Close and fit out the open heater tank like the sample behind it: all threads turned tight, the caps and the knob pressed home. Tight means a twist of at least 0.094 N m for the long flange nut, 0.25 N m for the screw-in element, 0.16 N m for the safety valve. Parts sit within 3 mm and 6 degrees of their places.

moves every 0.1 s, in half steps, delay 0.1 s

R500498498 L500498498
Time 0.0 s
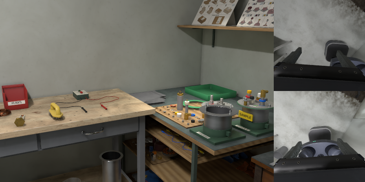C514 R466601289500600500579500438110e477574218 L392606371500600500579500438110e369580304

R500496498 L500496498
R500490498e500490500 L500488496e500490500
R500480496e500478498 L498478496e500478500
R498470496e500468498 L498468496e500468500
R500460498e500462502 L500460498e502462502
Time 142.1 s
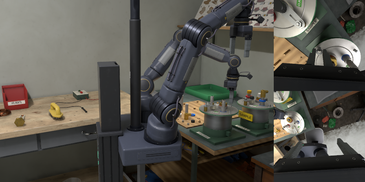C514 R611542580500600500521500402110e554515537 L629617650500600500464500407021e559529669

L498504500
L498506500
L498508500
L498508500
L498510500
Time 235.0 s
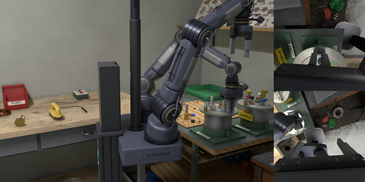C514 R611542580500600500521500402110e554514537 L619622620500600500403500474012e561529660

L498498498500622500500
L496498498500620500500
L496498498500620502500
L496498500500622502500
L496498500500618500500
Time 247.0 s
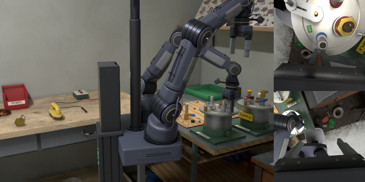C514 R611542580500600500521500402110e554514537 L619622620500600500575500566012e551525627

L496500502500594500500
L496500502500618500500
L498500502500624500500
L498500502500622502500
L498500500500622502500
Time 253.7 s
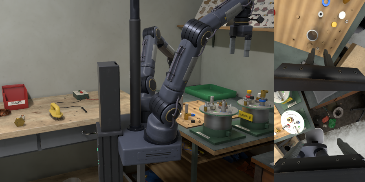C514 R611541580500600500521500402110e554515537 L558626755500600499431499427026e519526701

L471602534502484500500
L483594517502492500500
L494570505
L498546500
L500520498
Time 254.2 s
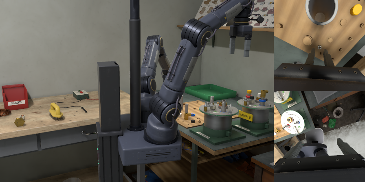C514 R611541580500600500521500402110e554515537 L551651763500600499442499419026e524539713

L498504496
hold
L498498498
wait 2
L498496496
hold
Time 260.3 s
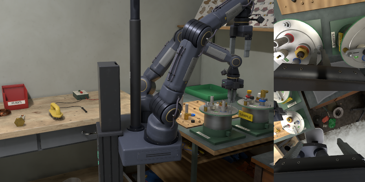C514 R611542580500600500521500402110e554515537 L629617650500600500597500525012e558526654

hold
L498500502
L498500504
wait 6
L496500500
L496504500
L498508498
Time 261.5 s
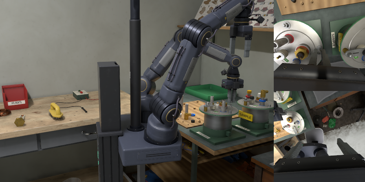C514 R611542580500600500521500402110e554515537 L629617650500600500597500525012e558526654

L498510500
L498508500
L498508500
L498508500
L498510500
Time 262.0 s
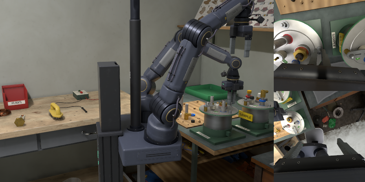C514 R611542580500600500521500402110e554515537 L629620650500600500597500525012e558527654

L498508500
L498506500
L496502500500500500500
hold
hold
L498502500500548500500
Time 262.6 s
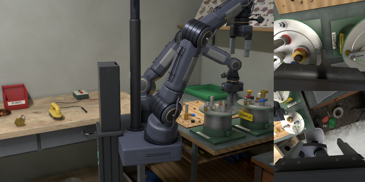C514 R611542580500600500521500402110e554515537 L629621650500600500597500525012e559527654

L498502500500596500500
L498502500500618500500
L498502500500620500500
L500502500500622500500
L500502500500618500500
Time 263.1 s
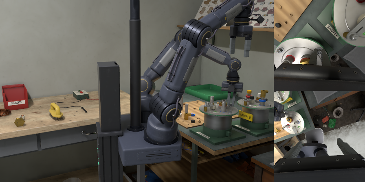C514 R611542580500600500521500402110e554515537 L629621650500600500587500452012e559528660

L500502498500620500500
L500502498500620500500
L500502498500622500500
L500500498500622500500
L500500496500622500500
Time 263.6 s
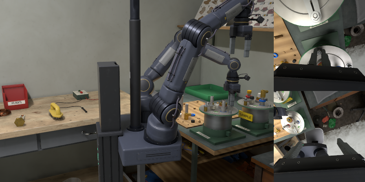C514 R611542580500600500521500402110e554515537 L629621650500600500500500400012e560531668

L500500496500620500500
L500500496498620500500
L498500496498622500500
L498500496498620498500
L498500496498618498500
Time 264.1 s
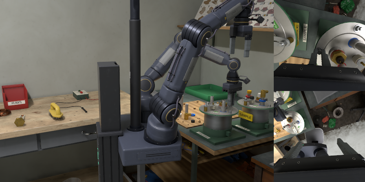C514 R611542580500600500521500402110e554515537 L629621650500600500411500454012e561534676

L499500494500618500500
L499500494500614500500
L496500496498574500500
L496500496498530500500
hold
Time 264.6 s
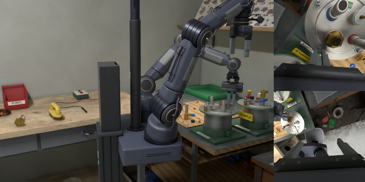C514 R611542580500600500521500402110e554515537 L629622650500600500410500544012e562537681

hold
L498498500500500500500
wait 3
L498498500500500500510
L498498500500500500509
hold
hold
L498498500500498500500
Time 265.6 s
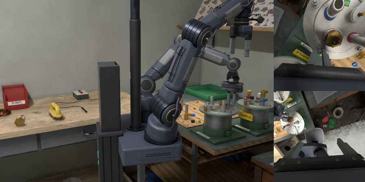C514 R611541580500600500521500402110e554515537 L629622650500600500411500547022e562538681

L498500498500462500500
L498500496498418500500
L498498496498392500500
L498498500500386500500
L498498500502384500500
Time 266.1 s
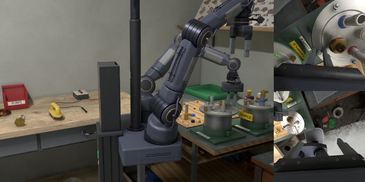C514 R611542580500600500521500402110e554515537 L629622650500600499400500499021e561536678

L498498500500384500500
L498498500500384500500
L498498502500386500500
L498498500500384500500
L498498500500384500500
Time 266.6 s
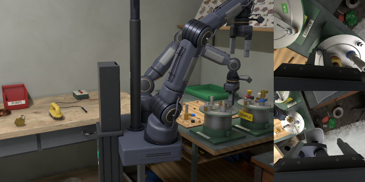C514 R611542580500600500521500402110e554515537 L629622650500600500452500412021e560532671

L498498500500382500500
L498498502500382500500
L496498502500382500500
L496498500500382500500
L498500500500384500500
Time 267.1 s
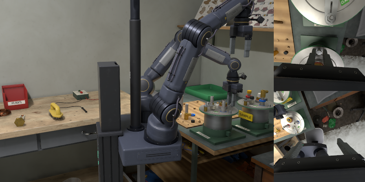C514 R611542580500600500521500402110e554515537 L629621650500600500553500415021e559529663

L498500500500384500500
L498498500500382500500
L498498500500384500500
L498498500500386500500
L498498500500382500500e501500470
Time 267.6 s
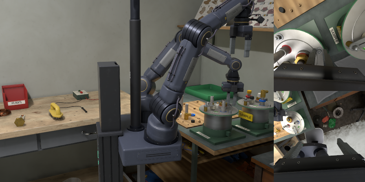C514 R611542580500600500521500402110e554515537 L629621650500600500600500504021e559528654

L498498500500384500500
L498498500500382500500
L498498500502382500500
L496500500502386500500
L496500502500420500500e503506462
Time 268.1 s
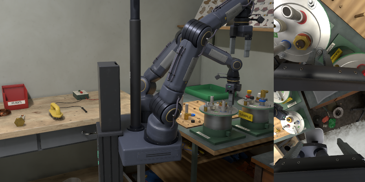C514 R611542580500600500521500402110e554515537 L629621650499600500544500590021e559528645

L498498502500456500500
L498498500500480500500e502506478
L498500500500486500500
L498500500500486500500e502506480
L498498502500486500500
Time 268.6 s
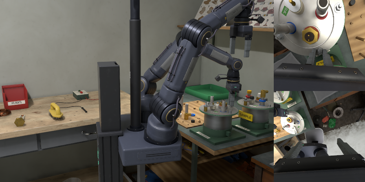C514 R611542580500600500521500402110e554515537 L629621650499600500503500600021e560529638

hold
hold
L498498500500500498479
hold
hold
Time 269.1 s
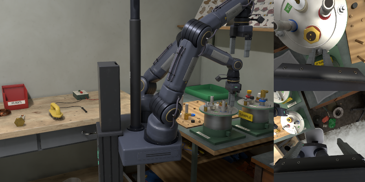C514 R611542580500600500521500402110e554515537 L629621650500600500496500600021e560529636

hold
L498500498500502500500
L498500498500538500500
L498500498500582500500
L498500498500608500500
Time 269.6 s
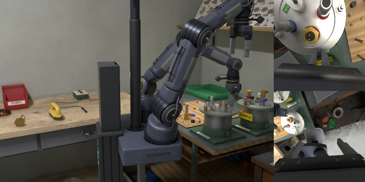C514 R611541580500600500521500402110e554515537 L629621650500600500506500600012e560529637

L498500498500616500500
L498500498500616502500
L498500498500616502500
L498500498498618500500
L498500498498616500500
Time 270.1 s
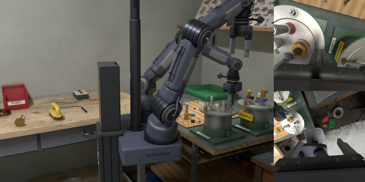C514 R611542580500600500521500402110e554515537 L629621650499600501588500548012e559527646

L498500498498616500500
L498500498498616500500
L498500498500616500500
L498500498500616500500
L498500498500616500500
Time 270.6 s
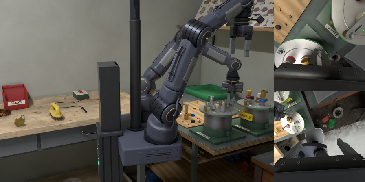C514 R611542580500600500521500402110e554515537 L629621650501600501586500448012e559527656

L498500498500616500500
L498500498500618502500
L498500498500618502500
L498500498500618500500
L498500498498616500500
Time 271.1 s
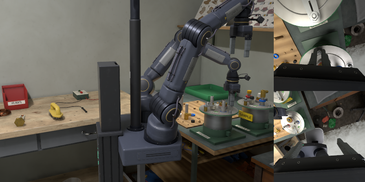C514 R611542580500600500521500402110e554515537 L629621650500600501498501400012e560529664

L498500498498616500500
L498500498500614500500
L498500498500618500500
L498500498500616500500
L498500498500614500500
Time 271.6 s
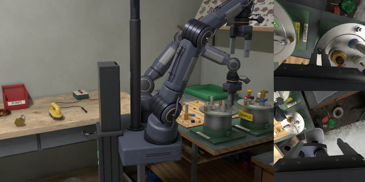C514 R611542580500600500521500402110e554515537 L629621650500600500412500452012e560532672

L498500498498616500500
L498500498498618500500
L498500498500616500500
L498500498500616500500
L498500498500610500500
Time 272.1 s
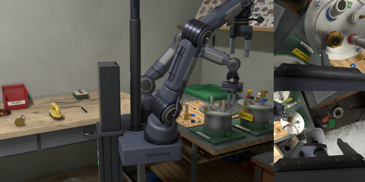C514 R611541580500600500521500402110e554515537 L629621650500600500414500552012e561536679

L498500498500576500500
L498500498500534500500
hold
hold
L498500498498500500510
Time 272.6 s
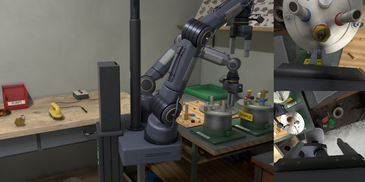C514 R611541580500600500521500402110e554515537 L629622650500600500454500589012e562538682

L498500498498500500509
hold
hold
L496498500500480500500
L496498500500436500500
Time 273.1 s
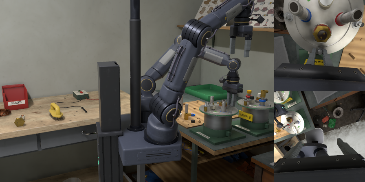C514 R611542580500600500521500402110e554515537 L629622650500600499454501589021e562538682

L498498500500398500500
L500498500500382500500
L498498500500380500500
L498498500500382500500
L498498500500382500500
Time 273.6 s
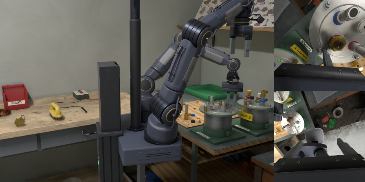C514 R611542580500600500521500402110e554515537 L629622650500600499401501514021e561534677

L498498500500380500500
L498500500500382500500
L498500502500380500500
L498498502500380500500
L498498500500382500500
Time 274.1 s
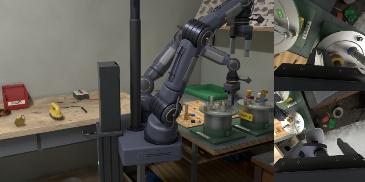C514 R611542580500600500521500402110e554515537 L629622650501600500433500426021e560531670

L498498500500382500500
L498498500500378500500
L498498500500380500500
L498498500500380500500
L498500500500382500500
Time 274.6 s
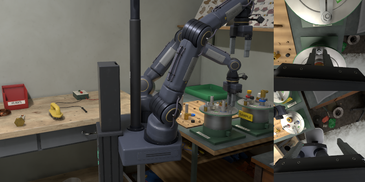C514 R611542580500600500521500402110e554515537 L629622650500600501544500410021e559528661

L498500500500378500500
L498498500500380500500
L498498500500380500500
L496500502500378500500
L496500502500378500500
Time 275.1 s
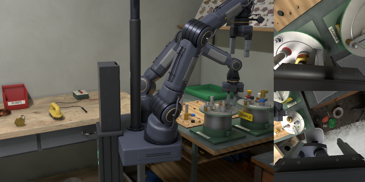C514 R611542580500600500521500402110e554515537 L629622650499600501600501498021e559527651

L498498500500380498500
L498498500500380498500
L498498500500400500500
L498498500500442500500
L498500500500482500500
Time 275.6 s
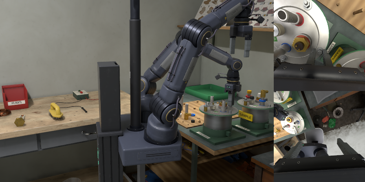C514 R611542580500600500521500402110e554515537 L629622650500600500561500579021e559528642

hold
hold
L498498500500500500479
hold
hold
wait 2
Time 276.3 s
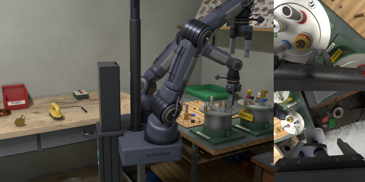C514 R611542580500600500521500402110e554515537 L629622650499600500554500584018e560528641

hold
L496498500500520500500
L496498500500564500500
L496498500500602500500
L496498500500618500500
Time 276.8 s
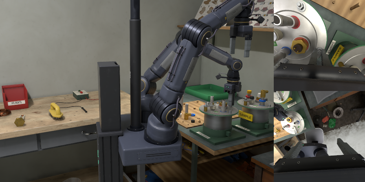C514 R611542580500600500521500402110e554515537 L629622650500600501576500565012e559528643

L496498500500622500500
L498500500500620500500
L498500500500618500500
L498500500500620500500
L498500500500622500500
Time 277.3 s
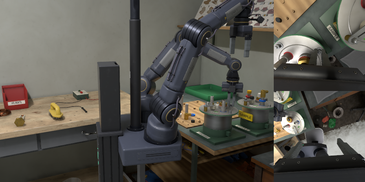C514 R611541580500600500521500402110e554515537 L629622650500600501592500461012e559527653

L498500500500620500500
L500500500500622500500
L500500498500622500500
L500500498500620500500
L500500498500622500500
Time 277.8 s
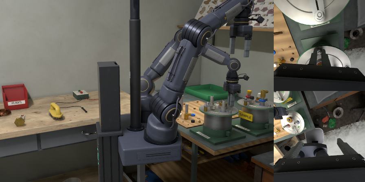C514 R611541580500600500521500402110e554515537 L629622650501600500508500400012e559528663

L500500498500620500500
L500500498500620500500
L500500496500620500500
L500500496500620500500
L498500496500620500500
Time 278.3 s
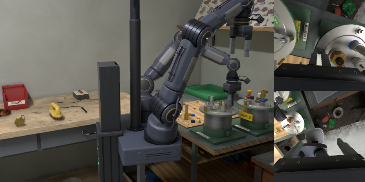C514 R611542580500600500521500402110e554515537 L629622651500600500415500448012e560531671

L498500496498622500500
L498500496498622500500
L498500496498620500500
L496500496500620500500
L496500496500622500500
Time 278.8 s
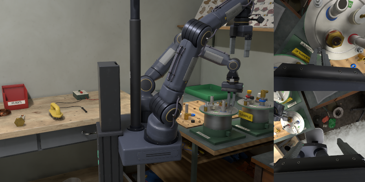C514 R611542580500600500521500402110e554515537 L629622651500600500415500552012e561535678

L496500496500602500500
L496498496498556500500
L496498496498518502500
hold
hold
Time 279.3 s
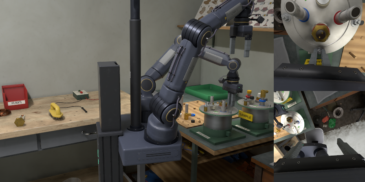C514 R611542580500600500521500402110e554515536 L630622650500600500458500591012e562538682

L496498496500498500510
L496498496500498500509
hold
hold
L496500500
hold
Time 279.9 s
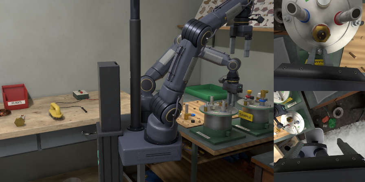C514 R611541580500600500521500402110e554515536 L629622650500600500458500591021e562538682

L498500500500482500500
L498498500500438500500
L498498500500398500500
L498498500500382500500
L498498500500382500500
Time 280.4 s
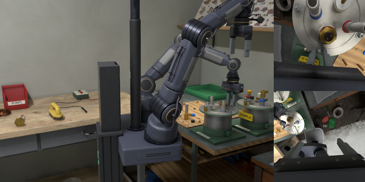C514 R611542580500600500521500402110e554515537 L629622650500600500425500566021e562536680

L498498500500380500500
L498500500500378500500
L498500500500380500500
L498498500500380500500
L498498500500382500500
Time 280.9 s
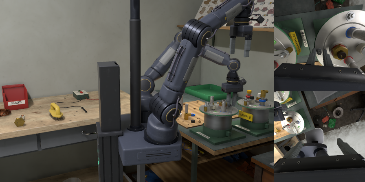C514 R611542580500600500521500402110e554515537 L629622650500600499407500464021e561532673

L498498500500380500500
L498498500500380500500
L498498500500380500500
L498498500500378500500
L498498500500380500500
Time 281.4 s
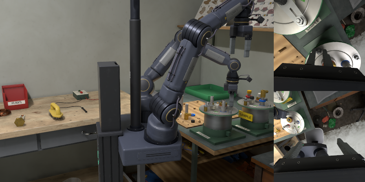C514 R611542580500600500521500402110e554515537 L629622650500600500487500401021e560529665

L498500500500382500500
L498500502500380500500
L498498502500380500500
L498498500500380500500
L496498500500382500500
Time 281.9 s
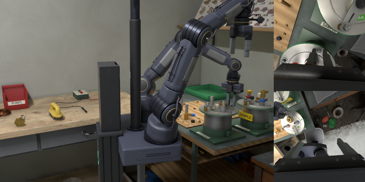C514 R611542580500600500521500402110e554515537 L629622650500600500576500435021e559528655

L496500500500382500500
L496500500500382500500
L498498500500382500500
L498498500500382500500
L498498500500398500500
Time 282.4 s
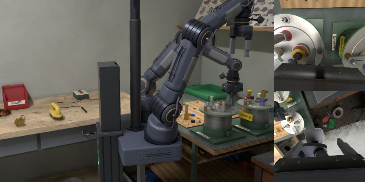C514 R611542580500600500521500402110e554515537 L629622650500600500588500547021e559528645

L498498500500444500500
L498500502500482500500
hold
hold
L498498500500500500479
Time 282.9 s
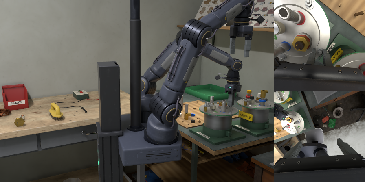C514 R611542580500600500521500402110e554515537 L629622650499600500557501582021e560528641

hold
hold
hold
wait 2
L496498500500518500500
L496498500500564500500
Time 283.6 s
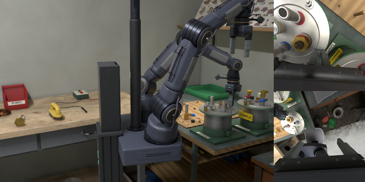C514 R611542580500600500521500402110e554515537 L629622650499600500557500582012e560528641

L496498500500602500500
L496498500500620500500
L496498500500620500500
L498498500500618500500
L498498500500620500500
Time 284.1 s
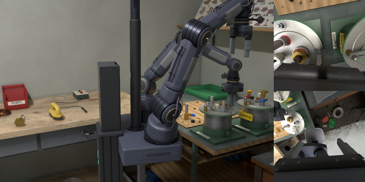C514 R611542580500600500521500402110e554515537 L629622650500600501599500513012e559527649

L498498500500620500500
L498498500498622500500
L498498500498622500500
L498498498500620500500
L500498498500618500500
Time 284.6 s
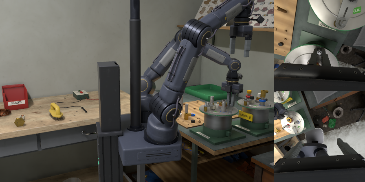C514 R611542580500600500521500402110e554515537 L629622650501600500557500418012e559528659

L500498498500620500500
L500498498500620500500
L500498498500620500500
L500498498500620500500
L500498496498618500500
